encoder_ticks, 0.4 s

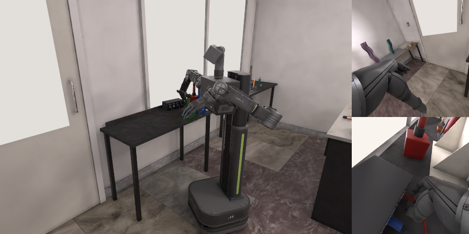R joints 27 101 -110 58 125 -26 119, 37 -817 33, 35 -23 -91, -90 -35 -26, 1, tips 14 30 90, 15 49 91, 5 38 52, -8 37 46, -18 36 42. L joints 129 107 -96 134 91 -73 42, 378 351 351, 17 -31 -94, -98 -12 -14, 81, tips 13 10 103, 18 -89 104, 3 -90 105, -11 -90 102, -24 -88 86. Torso joints 689. Base. Camera 780 1380 743, -27 -90 -34, -96 29 -1
2360,3194,798,2708,3475,1751,3403,1,14,30,90,15,49,91,5,38,52,-8,37,46,-18,36,42,3513,3261,952,3572,3078,1217,2528,81,13,10,103,18,-89,104,3,-90,105,-11,-90,102,-24,-88,86,689,0,0,2048

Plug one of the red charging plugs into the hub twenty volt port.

2381,3174,780,2661,3513,1732,3362,0,18,49,78,19,31,78,5,38,52,-9,37,46,-18,36,42,3513,3259,952,3573,3077,1217,2530,81,13,10,103,18,-89,104,3,-90,105,-11,-90,102,-24,-88,86,689,0,0,2048
